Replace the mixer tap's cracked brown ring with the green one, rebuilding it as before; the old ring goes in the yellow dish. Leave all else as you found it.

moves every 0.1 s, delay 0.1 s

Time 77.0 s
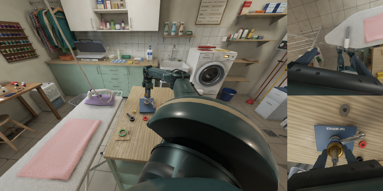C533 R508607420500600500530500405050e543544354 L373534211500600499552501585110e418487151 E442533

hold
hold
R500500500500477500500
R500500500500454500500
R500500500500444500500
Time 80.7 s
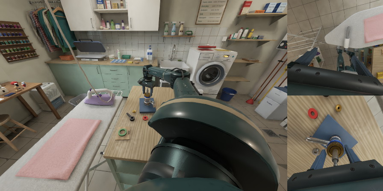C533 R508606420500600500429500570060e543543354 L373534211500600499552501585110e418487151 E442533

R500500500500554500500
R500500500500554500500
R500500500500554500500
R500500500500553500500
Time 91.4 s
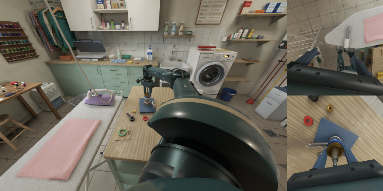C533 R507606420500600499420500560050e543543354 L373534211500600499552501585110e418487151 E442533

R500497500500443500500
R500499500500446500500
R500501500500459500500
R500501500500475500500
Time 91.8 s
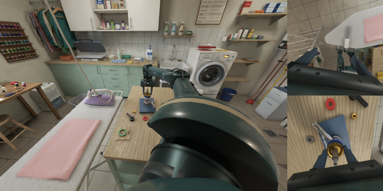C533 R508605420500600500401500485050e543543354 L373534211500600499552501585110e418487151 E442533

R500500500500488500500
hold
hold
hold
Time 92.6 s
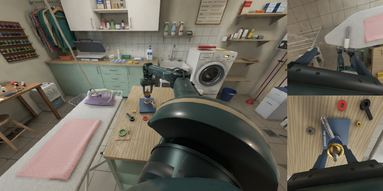C533 R507600420500600500405500470050e544541354 L373534211500600499552501585110e418487151 E442533

R499458497
R498472492
R495490479500502500500
R493505466500504500500
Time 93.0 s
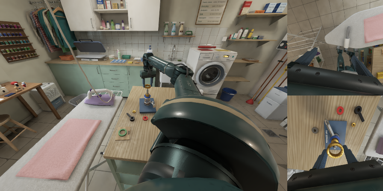C533 R507584418500600500405500470050e548539353 L373534211500600499552501585110e418487151 E442533

R492517456500505500500
R491524452499506501500
R489529450499507501500
R489531451499508500500
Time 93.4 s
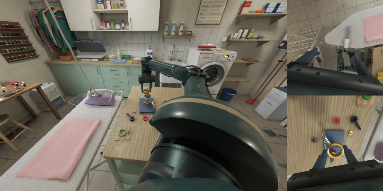C533 R504592399500600501403500478050e561539348 L373534211500600499552501585110e418487151 E442533

R490532453499508500500
R491533454499508500500
R492536455499508500500
R492538458500508500500
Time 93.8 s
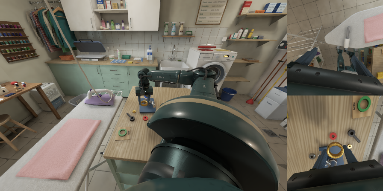C533 R500606379500600500401501489050e566539345 L373534211500600499552501585110e418487151 E442533

R492542463500507501500
R493544468499506501500
R496542477499505500500
R498537486500504500500
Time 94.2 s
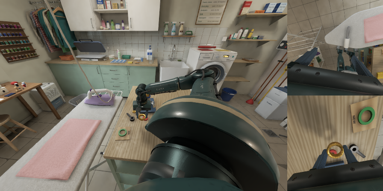C533 R497624364500600500400500499050e564541347 L373534211500600499552501585110e418487151 E442533

R499528494
R499520498
R500512500
R500507500
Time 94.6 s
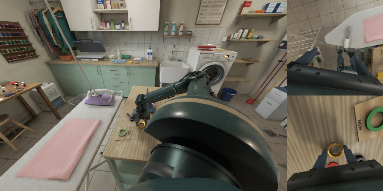C533 R496635361500600500400500502050e561543348 L373534211500600499552501585110e418487151 E442533

R500503500
R500501500
hold
hold
R500500500
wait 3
R500500500500500500515
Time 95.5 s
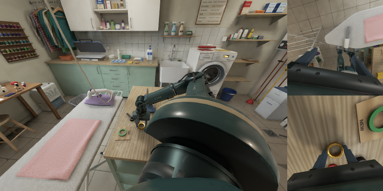C533 R497636361500600500400500502050e560543348 L373534211500600499552501585110e418487151 E442533

hold
hold
hold
hold
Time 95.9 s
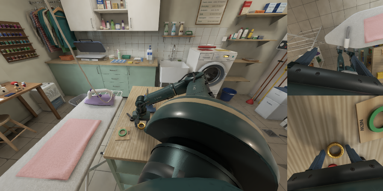C533 R497636361500600500400500502065e560543348 L373534211500600499552501585110e418487151 E442533

hold
R500496501500501500500
R500485503500502500500
R502473508500507500504
R504464518500518500500
R505459528500528500500
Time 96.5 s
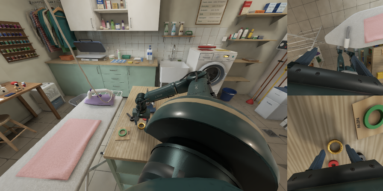C533 R497628364500600500400500510069e564541347 L373534211500600499552501585110e418487151 E442533

R507458535500534500500
R508459538500538500500
R508460539500541500500
R508461540500543500500
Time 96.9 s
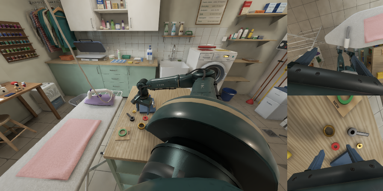C533 R500610379500600500419500558069e565539346 L373534211500600499552501585110e418487151 E442533

R508463540500544500500
R507463540500544500500
R508464542500543500500
R509466543500540500500
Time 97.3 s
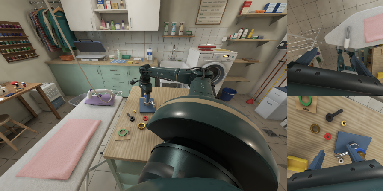C533 R503594396500600499470500596069e560540349 L373534211500600499552501585110e418487151 E442533

R509469544500537499500
R508477542501532499500e467497512 Le500500500
R507489536501524499500
R506500526501516500500
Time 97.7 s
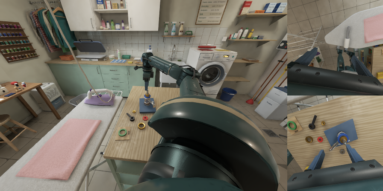C533 R506582414500600499522501598069e547539354 L373534211500600499552501585110e418487151 E442533

R503511515501509500500
R501513507501504499500
R501508502
hold
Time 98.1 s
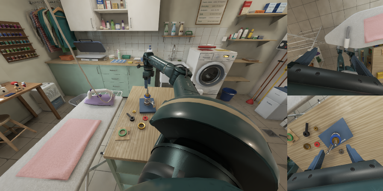C533 R507586420500600499533501594069e543540354 L373534211500600499552501585110e418487151 E442533

R500500500501500500500
hold
hold
R500513501
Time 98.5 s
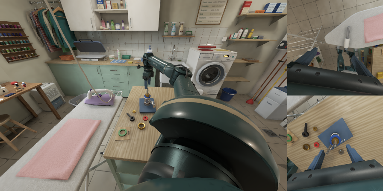C533 R507586420500600500534500594069e544540354 L373534211500600499552501585110e418487151 E442533

R500527500
R500537500
R501540500
R500536500
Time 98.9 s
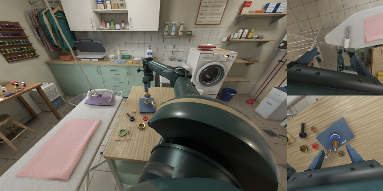C533 R508598420500600500534500594069e544544354 L373534211500600499552501585110e418487151 E442533

R500528500
R500519501
R500513500
hold
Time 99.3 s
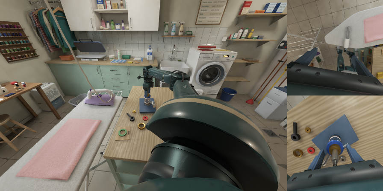C533 R508609420500600500534500594069e543546354 L373534211500600499552501585110e418487151 E442533

R500502500
hold
R500500500500500500475
hold
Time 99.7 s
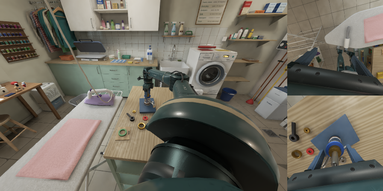C533 R508610420500600500534500594068e543546354 L373534211500600499552501585110e418487151 E442533

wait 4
R500500500500500500492
hold
hold
hold
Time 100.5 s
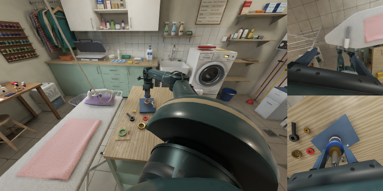C533 R508610420500600500534500594050e543546354 L373534211500600499552501585110e418487151 E442533

hold
R499491500
R499480500
R500465500
R500455500
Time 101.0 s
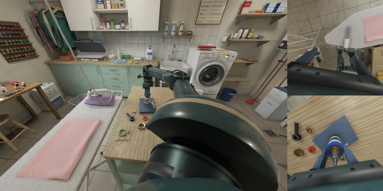C533 R507602420500600500533500594050e544544354 L373534211500600499552501585110e418487151 E442533

R501451500
R502454499500501500500
R507467498499504500500
R515482496499506500500
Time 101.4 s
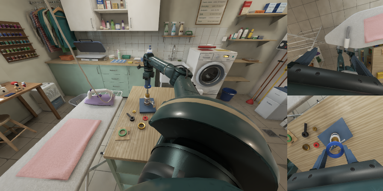C533 R509583420500600500536500593050e544540354 L373534211500600499552501585110e418487151 E442533

R526500493500510500500
R534514490500514500500
R539526489500518500500
R540532489500521500500
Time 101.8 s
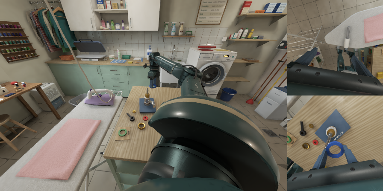C533 R522588416500600500553500585050e557540350 L373534211500600499552501585110e418487151 E442533

R539535489500523500500
R538536489500524500500
R537537489500524500500
R537537489500524500500
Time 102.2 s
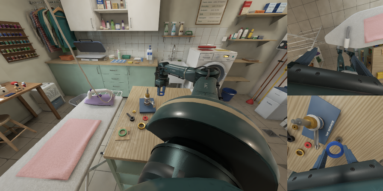C533 R538603411500600500579500561050e569537344 L373534211500600499552501585110e418487151 E442533

R536538490500523500500
R535538490500522500500e510500493
R534540491500521500500
R531540492500519500500
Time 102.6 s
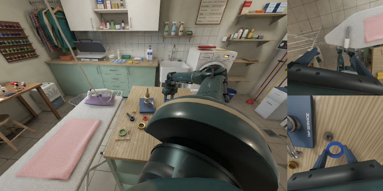C533 R552617408500600499594500535050e573535341 L373533211500600499552501585110e418487151 E442533

R524536494501514500500
R516531496501509500500
R508523498
R503516499500501499500
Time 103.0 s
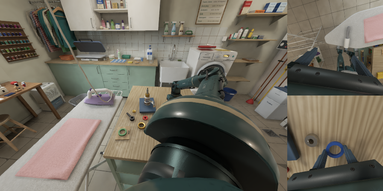C533 R561633405499600500599501517050e571538342 L373533211500600499552501585110e418487151 E442533

R500510500
R499507500
hold
hold
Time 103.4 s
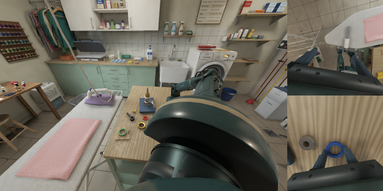C533 R561636405500600500599500517050e570539343 L373533211500600499552501585110e418487151 E442533

hold
R500501500500500500519
hold
hold
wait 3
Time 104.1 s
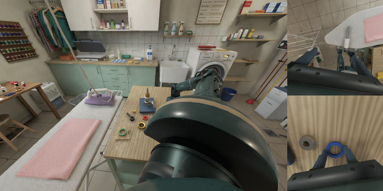C533 R561636405500600500599500517055e570539344 L373533211500600499552501585110e418487151 E442533

hold
hold
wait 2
R499492500
R498478500502500501500
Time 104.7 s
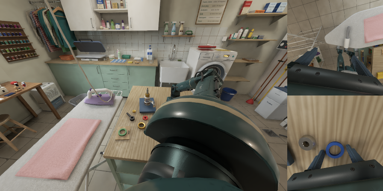C533 R561636405500600500599500517069e570538343 L373533211500600499552501585110e418487151 E442533

R491466501506499502496
R479460501512498502500e527481477
R468459502517497503500e527484475
R460462504521496504500e522485477
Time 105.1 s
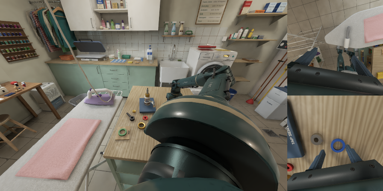C533 R555622406498599513598500519065e580532335 L373534211500600499552501585110e418487151 E442533

R455466504523495504500e515489483
R452469504523495505500
R450472503523496506500
R450474503522496506500
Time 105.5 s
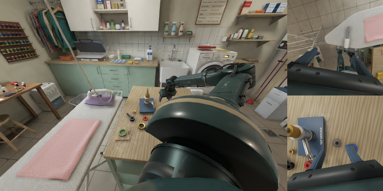C533 R536608407489589544597499525065e585528329 L373534211500600499552501586110e418487151 E442533

R452477503519496506500
R457480504515497505500
R466485503511498504500
R476490502506499502500
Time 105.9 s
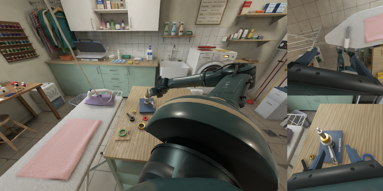C533 R516599408480574564595500530065e583531331 L373534211500600499552501585110e418487151 E442533

R487494501503500501500
R494497501
hold
hold
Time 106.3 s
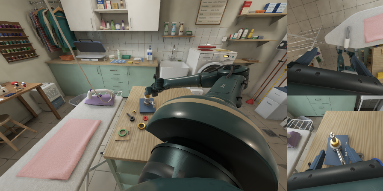C533 R511596408479571567595500530065e582531333 L373534211500600499552501585110e418487151 E442533

hold
hold
hold
R501501500
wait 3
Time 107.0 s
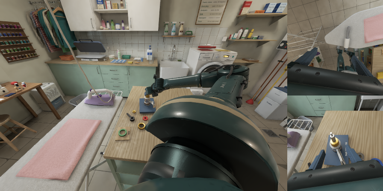C533 R511597408479571567595500530065e582531333 L373534211500600499552501585110e418487151 E442533

R498507507
R495516515
R493523521
R493524523
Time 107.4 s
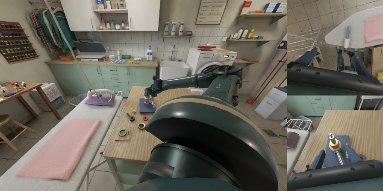C533 R510602414479571567595500530065e578534337 L373534211500600499552501585110e418487151 E442533

R494521520
R495516515
R497511511
R498507508
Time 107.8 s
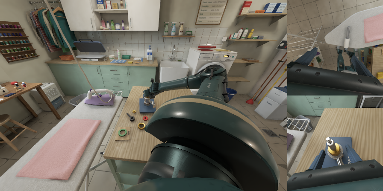C533 R507610421479571567595500530065e572537342 L373534211500600499552501585110e418487151 E442533

hold
R499501501
hold
R500500500500499500477
hold
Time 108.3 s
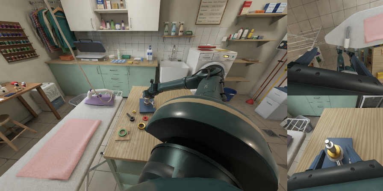C533 R507611422478571567595500530065e571537342 L373534211500600499552501585110e418487151 E442533

hold
hold
hold
hold
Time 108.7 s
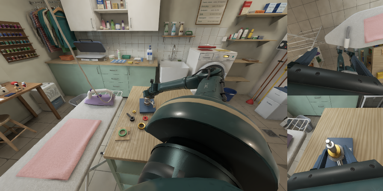C533 R507611422478571567595501531049e571537342 L373534211500600499552501585110e418487151 E442533

R501500500500501500492
hold
hold
R501491500
R501480500
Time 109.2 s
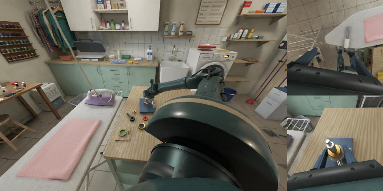C533 R507610421478571567595500530049e572537342 L373534211500600499552501585110e418487151 E442533

R501465500
R501454500
R501450500e512499491
R498454500e508501493
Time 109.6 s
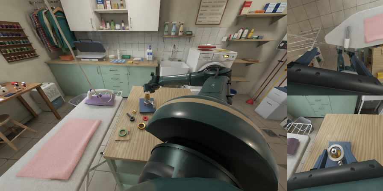C533 R507592422479571567595500530049e576535339 L373534211500600499552501585110e418487151 E442533

R493467500500499500500
R486483500500498500500
R473501500500497500500
R464516500500496500500
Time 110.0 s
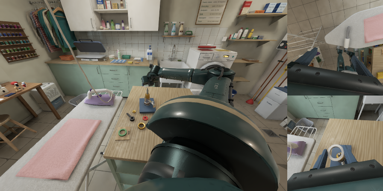C533 R503583422477571567595500532049e576535339 L373534211500600499552501585110e418487151 E442533

R458526500500495500500
R458532499501494500500
R460536499501493500500
R465540499500493500500
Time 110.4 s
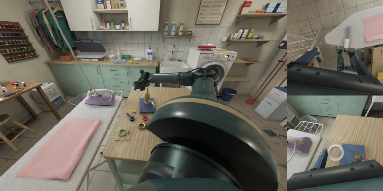C533 R486594421472571565592500539049e566539346 L373534211500600499552501585110e418487151 E442533

R471544499500493500500
R476547499500492500500
R483549499500493500500
R487549499500494500500
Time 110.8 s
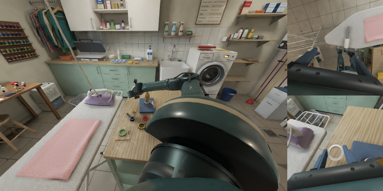C533 R473616421465571561587500550049e552547352 L373534211500600499552501585110e418487151 E442533

R493544499500496500500
R497535500500497500500
R499524500e490508501
R500517500e492505501
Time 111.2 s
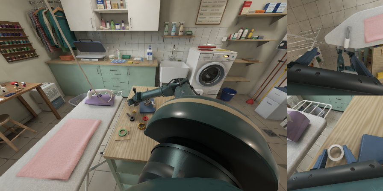C533 R471632420462571559584500554049e546553352 L373534211500600499552501585110e418487151 E442533

R500510500
R501507500
R500503500
hold
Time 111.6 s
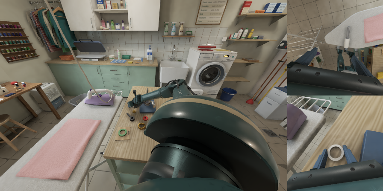C533 R471635420462571559584500554049e544555353 L373534211500600499552501585110e418487151 E442533

hold
R500501500500500500517
hold
hold
hold
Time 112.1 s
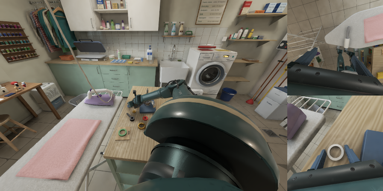C533 R471635420462571559584500554066e544555353 L373534211500600499552501585110e418487151 E442533

R502495496
R506486490
R508474488500501500500
R506461490499503500500
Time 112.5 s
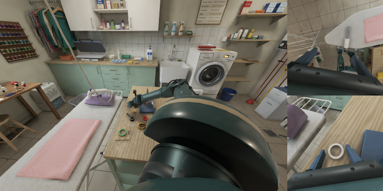C533 R473632418462571559584500554066e549551352 L373534211500600499552501585110e418487151 E442533

R504453494498504499497
R505450497498505499500
R509450498498506499500
R517452497498506499500
